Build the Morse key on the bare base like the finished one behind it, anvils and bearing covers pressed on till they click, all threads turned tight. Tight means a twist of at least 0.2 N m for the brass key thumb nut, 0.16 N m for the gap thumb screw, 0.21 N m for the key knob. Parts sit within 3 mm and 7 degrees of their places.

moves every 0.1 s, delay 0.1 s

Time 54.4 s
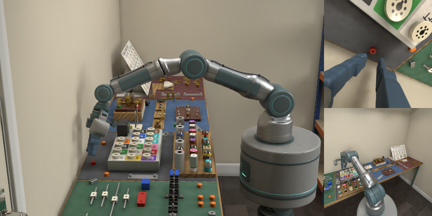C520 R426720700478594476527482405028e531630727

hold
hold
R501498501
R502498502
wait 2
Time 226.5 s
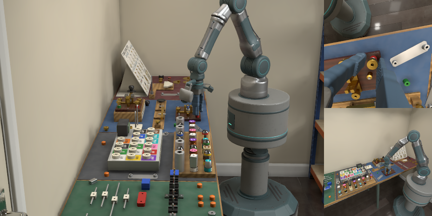C520 R543723831500600500451500413030e591584868

R498480498499496500500
R490480491497484501500
R481485482495470502500
R474492475494459501500
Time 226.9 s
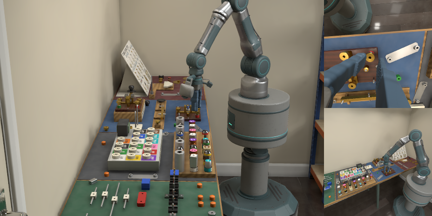C520 R538716827499600496472496404030e593583869

R471496471493454500500
R470498471493452500500
R472499471493453499500
R475503475493458498500
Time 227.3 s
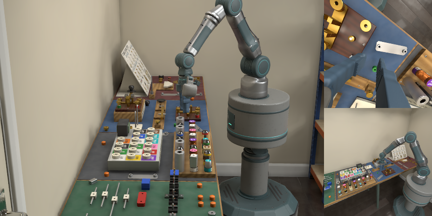C520 R526716815505599488538487409030e583590864

R479507480494465497500
R488512488497478498500
R496513495499491500500
R501508500
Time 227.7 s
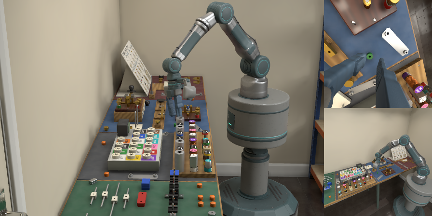C520 R520720809513598486566481427030e575597860

hold
hold
hold
R498505501499500500497
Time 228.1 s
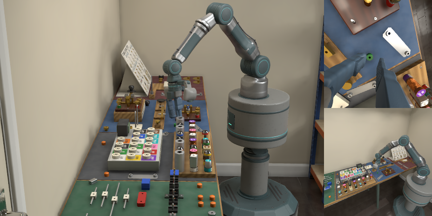C520 R520721809513598486566481428030e574598859

R497511502
R497517502500500500500
R499518502
R500515501
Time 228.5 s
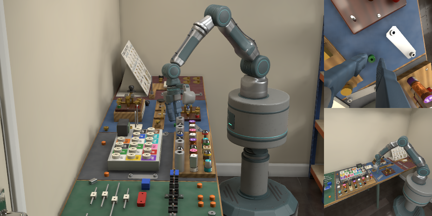C520 R519727809513598486566481428027e571600859

R500511502
R500506502
R499501503
R499499502500500500497
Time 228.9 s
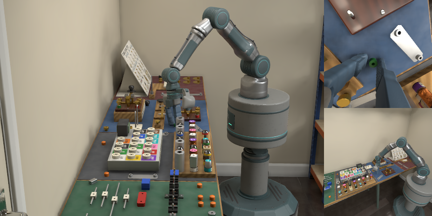C520 R518732809513598486566481428027e569603857

R500499501500500500487
hold
hold
hold
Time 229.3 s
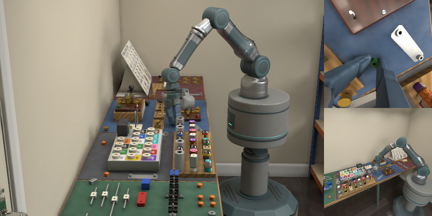C520 R518732810513598486566481428019e569603857

hold
R501499501500500500494
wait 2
R501491505
R501483511
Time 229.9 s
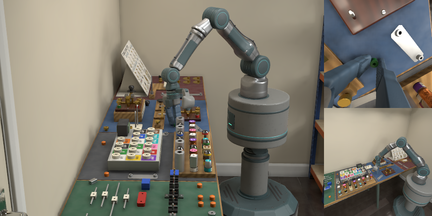C520 R518731810513598486566481428019e569603857

R502473525499501500500
R503467539500502500500
R503461550500502500500
R504459554501502500500
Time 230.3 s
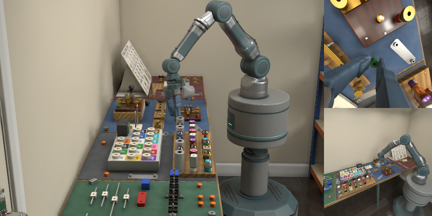C520 R519718824512598485565480426019e576592869

R504459556501503500500
R504458557
R504458557501502499500
R504459556501502499500
